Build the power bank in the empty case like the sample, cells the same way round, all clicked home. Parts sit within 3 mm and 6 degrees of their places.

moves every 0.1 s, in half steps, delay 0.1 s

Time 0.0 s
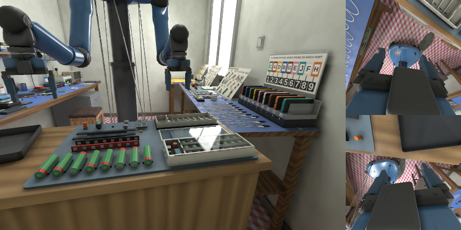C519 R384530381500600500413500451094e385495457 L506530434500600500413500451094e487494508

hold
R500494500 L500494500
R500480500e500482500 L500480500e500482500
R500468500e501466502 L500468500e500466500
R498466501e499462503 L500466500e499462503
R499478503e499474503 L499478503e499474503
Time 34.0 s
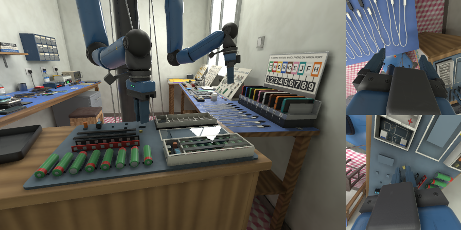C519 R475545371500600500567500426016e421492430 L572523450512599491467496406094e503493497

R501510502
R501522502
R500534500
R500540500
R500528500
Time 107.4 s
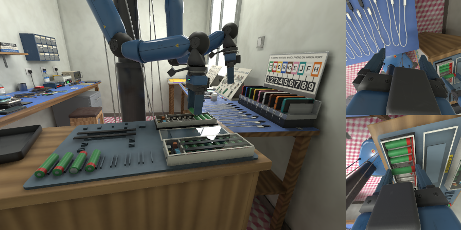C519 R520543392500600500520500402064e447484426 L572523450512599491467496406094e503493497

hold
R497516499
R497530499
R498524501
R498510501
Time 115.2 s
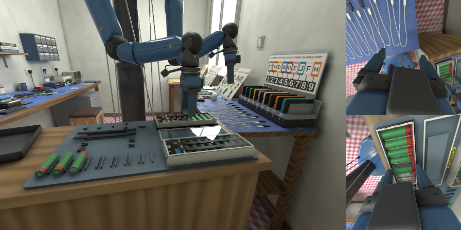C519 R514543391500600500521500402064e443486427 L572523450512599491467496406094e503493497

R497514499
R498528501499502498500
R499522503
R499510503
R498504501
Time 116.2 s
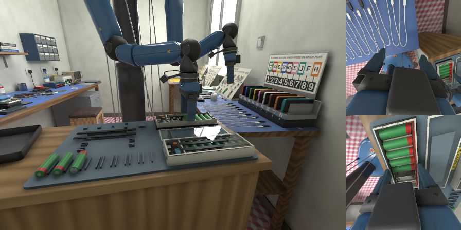C519 R514548391500600500520500402074e442486427 L572523450512599491467496406094e503493497

hold
hold
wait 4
R500492500
R496484498
R481476482
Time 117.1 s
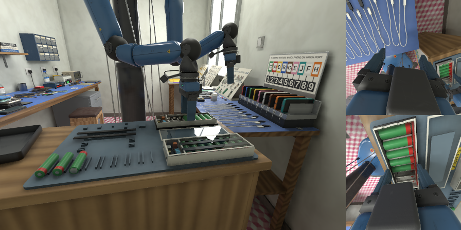C519 R514547391501600500520499402071e442486427 L572523450512599491467496406094e503493497

R461472464
R442478445
R428490433
R423496429
R423498429
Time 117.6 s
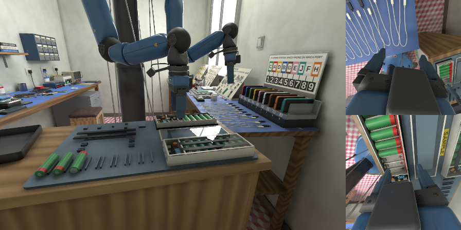C519 R502542380501600500520500402071e436488425 L572523450512599491467496406094e503493497

R425500428
R423500429
R423500429
R425500428
R425500428
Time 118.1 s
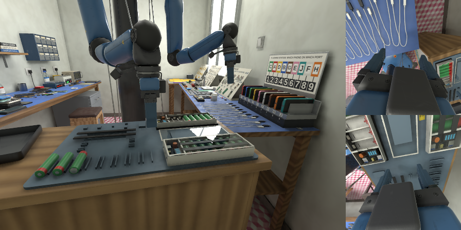C519 R481541360501600500520500402071e428489421 L572523450512599491467496406094e503493497

R423500429
R425500428
R425500428
R425504428
R428510433
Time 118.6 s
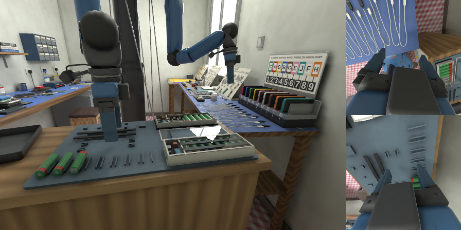C519 R460542340501600500520500402071e425487412 L572523450512599491467496406094e503493497

R440514444
R456514460
R477508480
R494502494
hold
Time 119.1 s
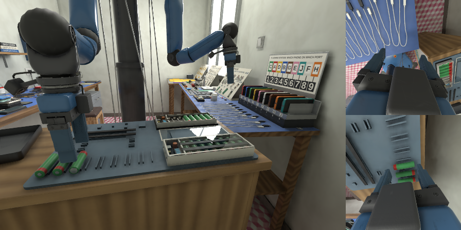C519 R445545326501600500520500402071e422483403 L572523450512599491467496406094e503493497

hold
hold
R502510499
R503522501501498502500
R503526501
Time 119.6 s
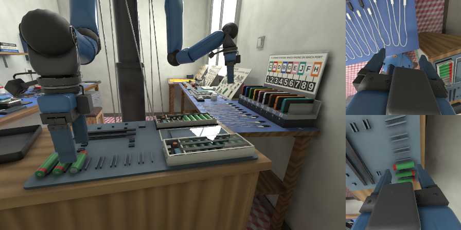C519 R446546327500600500520500402071e422483403 L572523450512599491467496406094e503493497

R503524501
R500516500
R500506500
hold
R500500500
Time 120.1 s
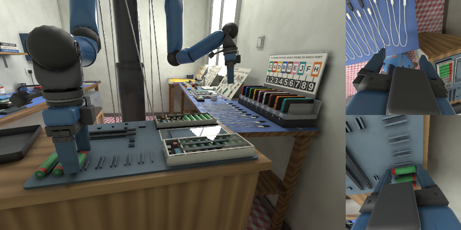C519 R446551326500600500520500402071e422483402 L572523450512599491467496406094e503493497

R500500500500500500479
hold
R500500500
hold
hold
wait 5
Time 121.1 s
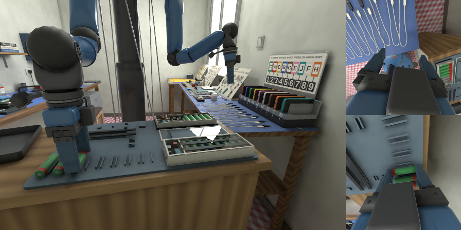C519 R446551326500600500520500402064e423483402 L572523450512599491467496406094e503493497

hold
hold
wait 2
R500486500
R502474503500504500500
R512466514500524500500
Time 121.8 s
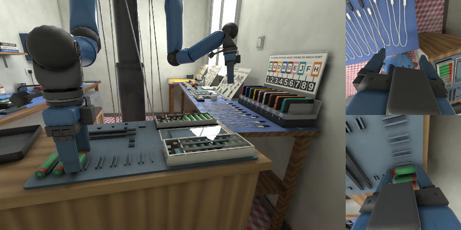C519 R446550326500600500520500402064e422483402 L572523450512599491467496406094e503493497

R525464527500546500500
R537464538500564500500
R547466548502574499500
R554476555502578499500
R557488556500580500500
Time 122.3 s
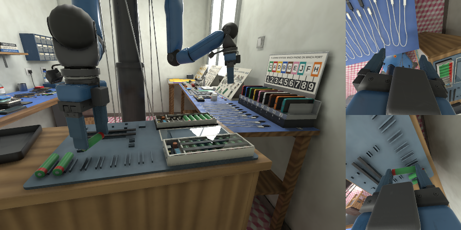C519 R454541334500600500474500403064e424486409 L572523450512599492467496406094e503493497

R555498557500580500500
R556500559502580499500
R558500558502580499500
R558500558502580499500
R556500559502580499500
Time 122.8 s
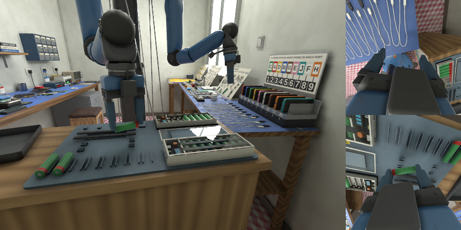C519 R470539350500600500415500448064e427488417 L572523450512599492467496406094e503493497

R556498559500580500500
R556498559500580500500
R557500556500580500500
R557500556502580499500
R558498558502582499500
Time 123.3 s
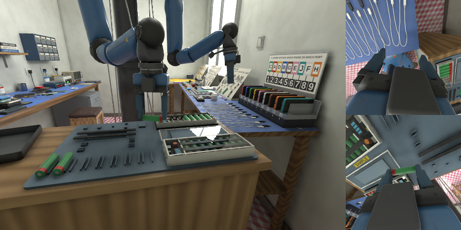C519 R485539366499600500402499522064e430489423 L572523450512599491467496406094e503493497

R558500558500582500500
R557502556500580500500
R555506557499580498500
R554510555499578498500
R545514545502564499500
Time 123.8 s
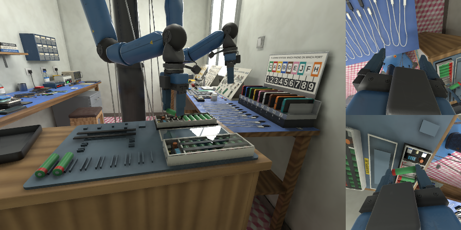C519 R501540382499600500445500584064e435488426 L572523450512599492467496406094e503493497

R531512532502548499500
R517508518500528500500
hold
hold
hold
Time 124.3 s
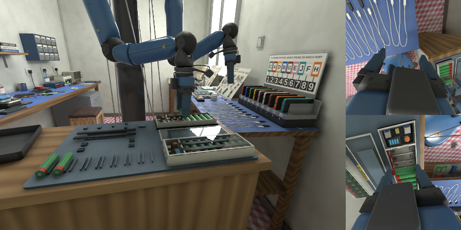C519 R509543390500600500480500598064e439487427 L572523450512599491467496406094e503493497

hold
R497514502
R495528503
R498524504499500498500
R499510503
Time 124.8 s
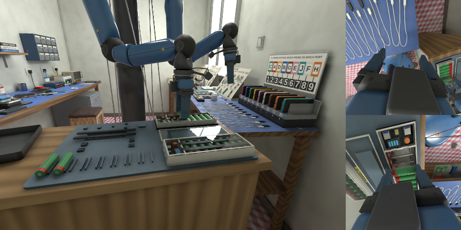C519 R508546390500600500480500598064e438488428 L572523450512599491467496406094e503493497

R498504501
R498502501500500500510
R500500500500500500507
hold
hold
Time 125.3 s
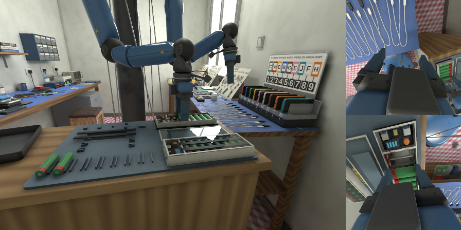C519 R508548390500600500480500598066e437488428 L572523450512599491467496406094e503493497

hold
hold
hold
hold
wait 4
R498494501
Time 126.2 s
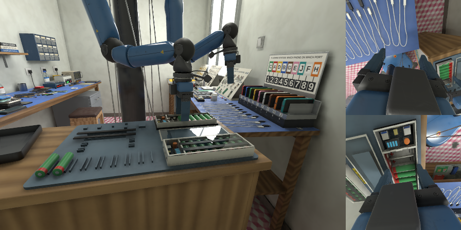C519 R508548390500600500480500598071e437488428 L572523450512599491467496406094e503493497

R496486498
R481476482
R460470462
R439478445
R427488434
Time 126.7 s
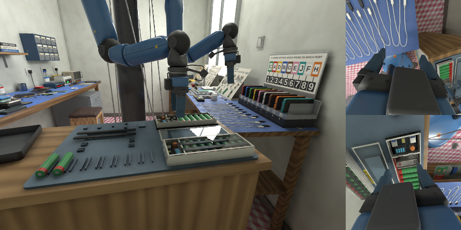C519 R502542385501600500480500598071e435489428 L572523450512599491467496406094e503493497

R422496430
R422498427
R422500427
R422500427
R422500427
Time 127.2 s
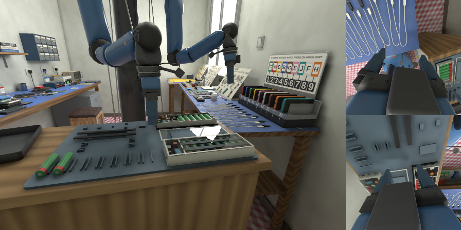C519 R481541365501600500480500598071e427490424 L572523450512599491467496406094e503493497

R422500427
R422500427
R422500427
R422500427
R422500427
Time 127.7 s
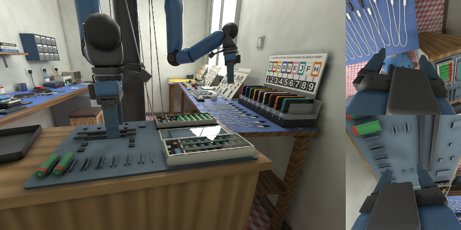C519 R459542345501600500480500598071e423489417 L572523450512599491467496406094e503493497

R422504427
R425510432
R439514445
R455514458
R477508477
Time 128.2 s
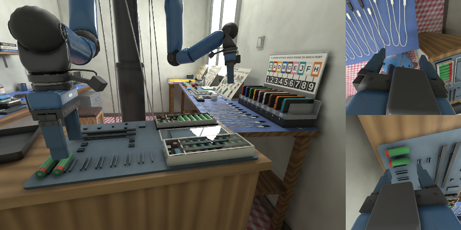C519 R440544327501600500480500598071e420485405 L572523450512599491467496406094e503493497

R494502494
hold
hold
hold
hold
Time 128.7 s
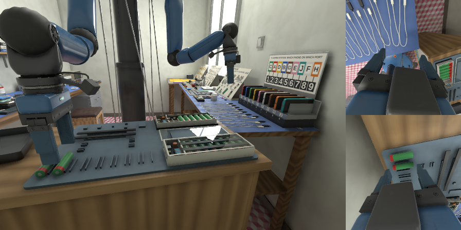C519 R438545325500600500480500598071e419484403 L572523450512599491467496406094e503493497

R501510497
R501520497501500502500
R502526499
R500524500
R500516500
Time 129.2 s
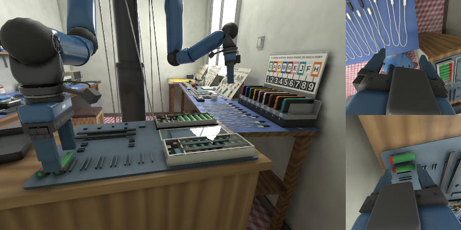C519 R438550325500600500480499598071e420483402 L572523450512599491467496406094e503493497

R500508500500500500479
hold
R498502501
hold
hold
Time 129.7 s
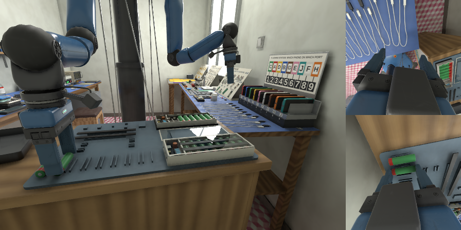C519 R438551325500600500480500598064e420483402 L572523450512599491467496406094e503493497

hold
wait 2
R500488500
R502472503
R517460515
R534456533
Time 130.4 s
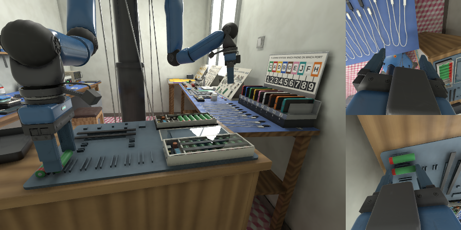C519 R438549325500600500480500598064e420483402 L572523450512599492467496406094e503493497

R551460550
R565468565
R571480570
R572494572
R573500574
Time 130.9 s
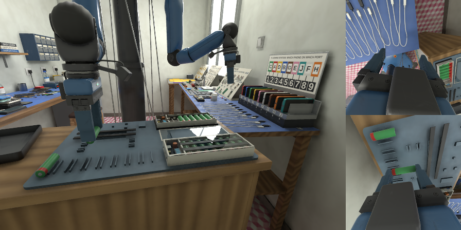C519 R453539339499600500480500598064e422487413 L572523450512599491467496406094e503493497

R573500574
R574500571
R575500572
R575498572
R572500572
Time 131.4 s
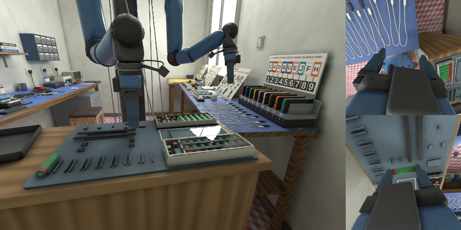C519 R473539359499600500480500598064e426490422 L572523450512599492467496406094e503493497

R572500572
R572500572
R574504571
R570512569
R558514558
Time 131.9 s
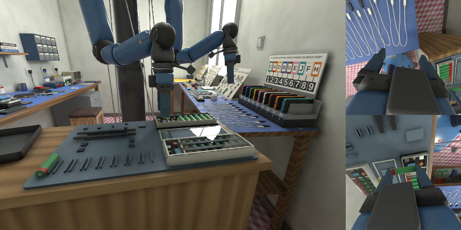C519 R494540379499600500480500598064e431490427 L572523450512599492467496406094e503493497

R542514541
R523508520
R507502507
hold
R497500499
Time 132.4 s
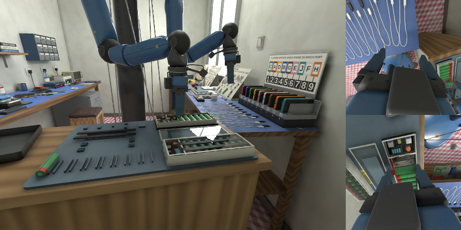C519 R503543389500600500480500598064e435489429 L572523450512599491467496406094e503493497

R499500498
hold
R500508500
R498524501499500498500
R497526502
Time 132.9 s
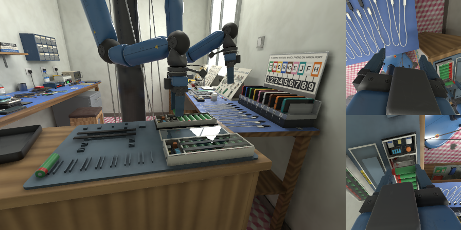C519 R503543389500600500480500598064e434489429 L572523450512599491467496406094e503493497

R499516503
R501506502
R501502502
R500502500500500500510
R500500500500500500507
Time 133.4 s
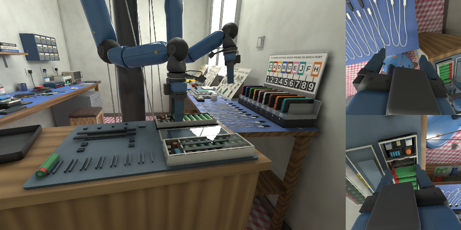C519 R503548389500600500480500598064e434489429 L572523450512599491467496406094e503493497

hold
hold
hold
hold
hold
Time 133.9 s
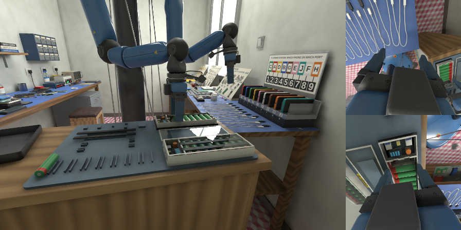C519 R503548389500600500480500598071e434489429 L572523450512599491467496406094e503493497

hold
hold
hold
hold
hold
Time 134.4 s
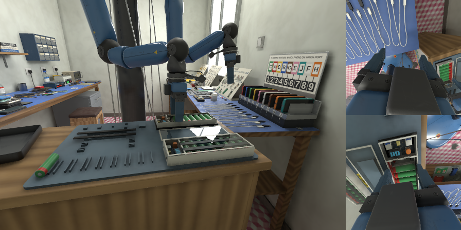C519 R503548389500600500480500598071e434489429 L572523450512599491467496406094e503493497

R498494501
R496486498
R478476481
R458470463
R439478445
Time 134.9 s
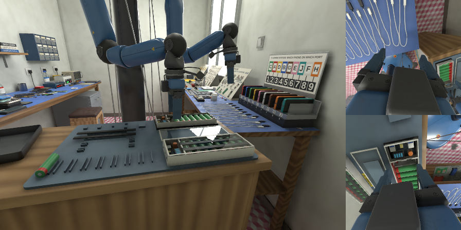C519 R500544386500600500480500598071e433489429 L572523450512599491467496406094e503493497

R424490433
R419496426
R419498426
R418500428
R419500429
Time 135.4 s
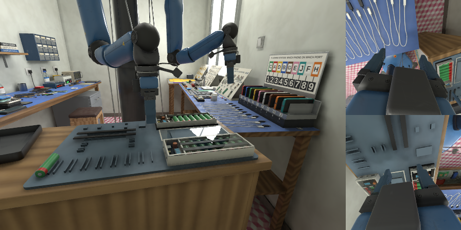C519 R479542367501600500480500598071e426491427 L572523450512599491467496406094e503493497

R420500428
R419500426
R419500426
R418500425
R419500426
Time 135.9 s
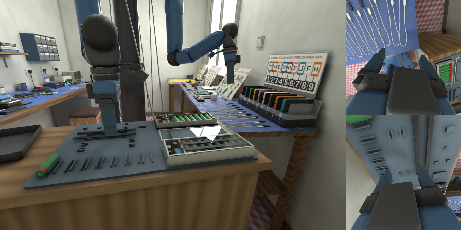C519 R457542347501600500480500598071e422490420 L572523450512599491467496406094e503493497

R419500426
R419506426
R422510430
R438514443
R455516458
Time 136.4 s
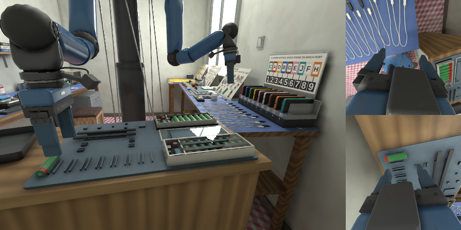C519 R435543328501600500480500598071e418486407 L572523450512599491467496406094e503493497

R476510478
hold
hold
hold
hold
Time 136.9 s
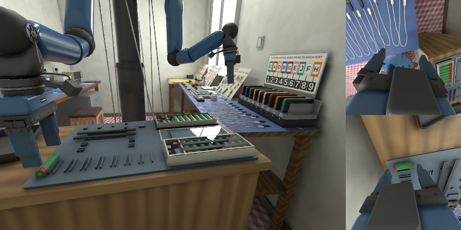C519 R430545323500600500480500598071e417484402 L572523450512599491467496406094e503493497

hold
R499510498
R499520498
R500524500
R501522502
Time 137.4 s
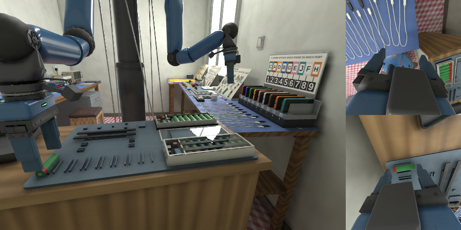C519 R430548323500600500480500598071e417483402 L572523450512599491467496406094e503493497

R500514500
R500508500500502500479
hold
hold
R500500500
